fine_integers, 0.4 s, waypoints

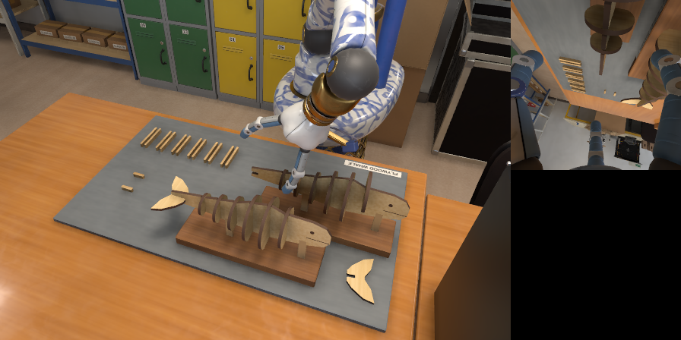R 515 135 190, -9 -50 -86, 97 -22 2, 138, tips 0 -75 147, 67 39 147, -68 39 147. Base. Camera 1045 424 686, -62 -41 -67, -55 84 -1
51461,13520,18981,21467,17013,-5621,13803,0,-7525,14735,6724,3914,14706,-6753,3904,14720,0,0,0

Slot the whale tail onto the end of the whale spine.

52045,16288,20981,23067,16088,-5284,10698,0,-6401,14702,5052,2883,14698,-5132,2982,14710,-3,-11,-1
